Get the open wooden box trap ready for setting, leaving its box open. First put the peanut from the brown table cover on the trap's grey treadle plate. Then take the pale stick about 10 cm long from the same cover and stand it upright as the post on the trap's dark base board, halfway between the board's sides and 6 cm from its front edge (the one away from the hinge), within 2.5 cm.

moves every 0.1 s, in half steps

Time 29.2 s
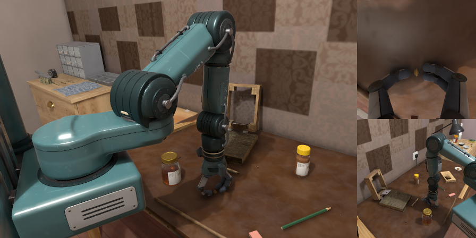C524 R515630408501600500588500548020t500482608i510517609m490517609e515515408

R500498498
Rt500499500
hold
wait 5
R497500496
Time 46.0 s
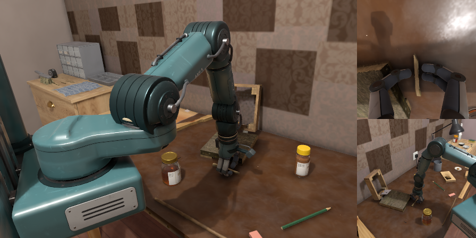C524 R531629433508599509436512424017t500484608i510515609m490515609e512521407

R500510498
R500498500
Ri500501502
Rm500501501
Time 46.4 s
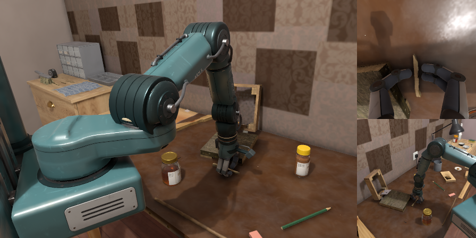C524 R531629433508599509436512424016t500485608i510515609m490515609e512521407

Rt500499501
hold
Rt500498501
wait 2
R500502498
hold
R500502500t500505500i500495500m500496500
Rm500495500
hold
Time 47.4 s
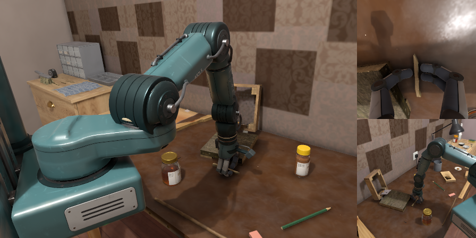C524 R531629433508599509436512424011t500487608i510512609m490512609e512521407

R500502498t500504500i500496501m500496501
Rt500503500i500496501m500496501
Rt500503500i500496501m500496501
Rt500499499i500500501m500501500
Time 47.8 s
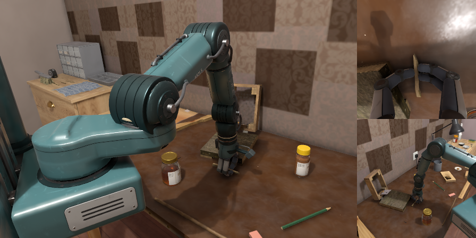C524 R531629433508599509436512424004t500490609i510508609m490508609e513521407

Rt500502498i500499499m500499499
Rt500504496i500498498m500498498
R500502498t500505496i500497498m500497498
R500502498t500504497m500497499
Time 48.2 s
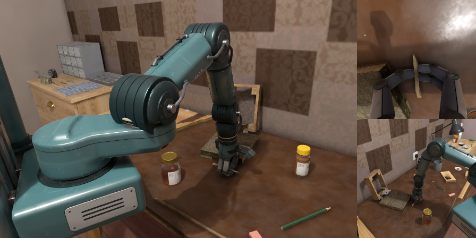C524 R531630433508599509436512424003t500491607i510508608m490508608e513521407

Rt500504498
hold
hold
R500488498
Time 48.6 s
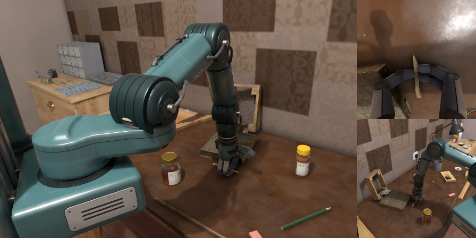C524 R531629433508599509436512424003t500491607i510508608m490508608e513521407

R500472500
R499450504500496500500
R500434510497492496500
R499438516487486484500e465464500
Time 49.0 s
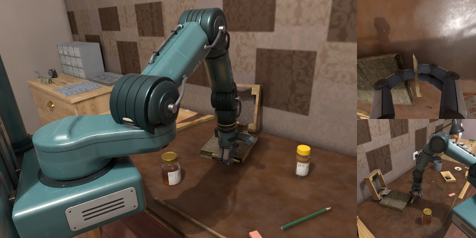C524 R531618435510599507440512421003t500491607i510508608m490508608e510513405

R500448524475482472500
R501456526469482461500t500504499i500496499m500496498
R501464526469482453500
R501468526471484450500
